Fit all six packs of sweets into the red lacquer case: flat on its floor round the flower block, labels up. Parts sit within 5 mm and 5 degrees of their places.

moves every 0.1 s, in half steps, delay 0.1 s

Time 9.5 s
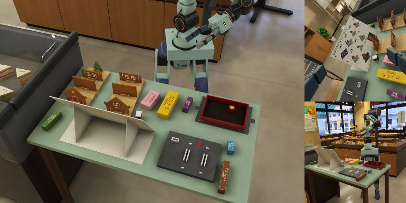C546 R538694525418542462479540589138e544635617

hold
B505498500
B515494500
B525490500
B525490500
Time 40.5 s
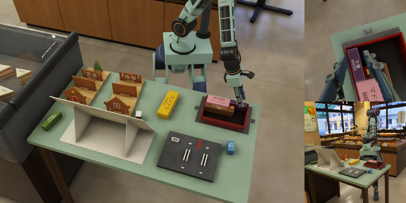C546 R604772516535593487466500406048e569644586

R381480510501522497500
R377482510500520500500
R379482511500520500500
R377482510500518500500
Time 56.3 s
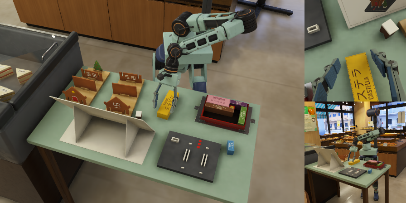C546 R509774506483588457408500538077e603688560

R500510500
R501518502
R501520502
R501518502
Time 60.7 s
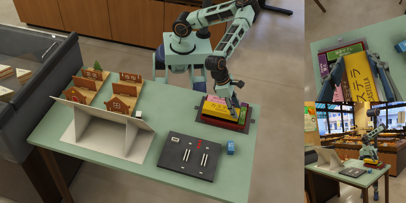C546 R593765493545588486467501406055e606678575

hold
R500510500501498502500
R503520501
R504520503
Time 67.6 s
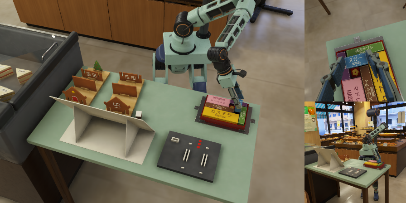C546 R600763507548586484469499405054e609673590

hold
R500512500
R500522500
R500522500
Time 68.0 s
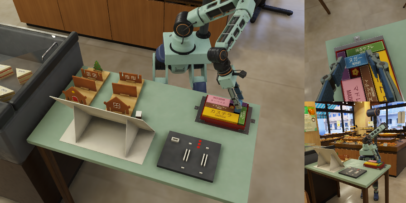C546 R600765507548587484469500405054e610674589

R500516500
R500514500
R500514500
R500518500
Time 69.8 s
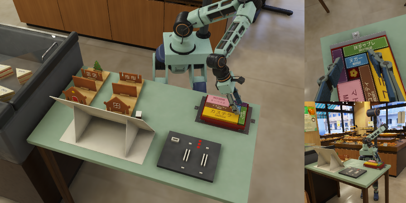C546 R600773507547587484469500405064e611677586

R488444504e491478518
R479428507500500500526e482466521
R469422510e474460520
R465420511e473462518
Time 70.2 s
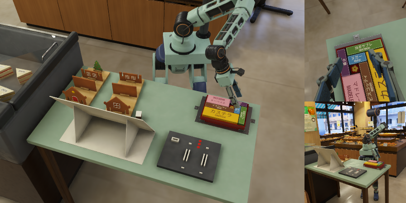C546 R596760508548586484468499405070e609672590

R473434509
R486454503
R496478500
hold
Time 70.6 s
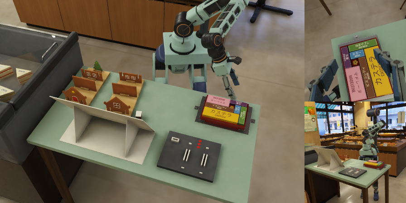C546 R592747510548586484469499405090e604665594

hold
hold
hold
hold
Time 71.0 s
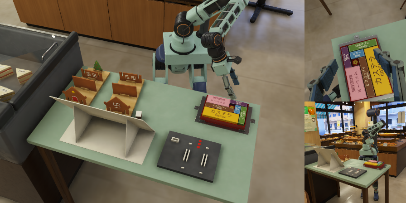C546 R591747510548586484469500405090e604665594

hold
hold
hold
hold
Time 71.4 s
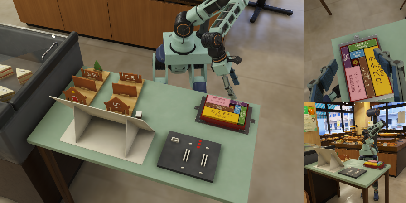C546 R591747510548586484469500405090e604665594

done
